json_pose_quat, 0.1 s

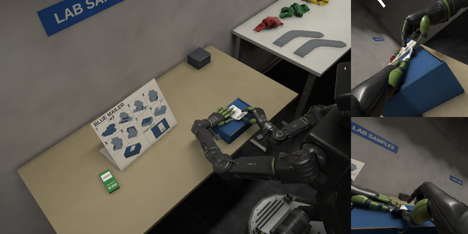R 480 -17 959, 86 7 -51, 49 -37 79, 12, tips 16 26 125, 15 62 125, 7 44 73, -10 41 65, -22 38 59. L 550 67 869, 2 -41 -91, -3 91 -41, 30, tips 56 -104 75, 27 -144 96, 4 -155 101, -18 -145 97, -40 -123 85. Base. Camera -123 899 2186, 52 -40 -76, -66 -75 -7
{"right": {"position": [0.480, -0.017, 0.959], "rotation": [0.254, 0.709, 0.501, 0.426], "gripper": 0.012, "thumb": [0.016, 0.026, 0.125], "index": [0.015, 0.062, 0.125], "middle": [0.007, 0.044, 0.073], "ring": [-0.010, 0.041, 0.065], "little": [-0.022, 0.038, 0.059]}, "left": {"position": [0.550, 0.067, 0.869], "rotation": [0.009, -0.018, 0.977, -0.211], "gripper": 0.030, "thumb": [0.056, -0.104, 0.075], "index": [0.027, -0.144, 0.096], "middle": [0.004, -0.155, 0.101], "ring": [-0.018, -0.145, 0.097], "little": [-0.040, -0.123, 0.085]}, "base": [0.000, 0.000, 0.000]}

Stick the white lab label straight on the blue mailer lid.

{"right": {"position": [0.480, -0.016, 0.958], "rotation": [0.252, 0.709, 0.502, 0.426], "thumb": [0.019, 0.026, 0.125], "index": [0.015, 0.063, 0.125], "middle": [0.007, 0.043, 0.074], "ring": [-0.010, 0.040, 0.066], "little": [-0.021, 0.039, 0.059]}, "left": {"position": [0.548, 0.071, 0.853], "rotation": [0.000, -0.018, 0.985, -0.174], "gripper": 0.016, "index": [0.026, -0.132, 0.108], "middle": [0.002, -0.145, 0.111], "ring": [-0.016, -0.136, 0.106]}}
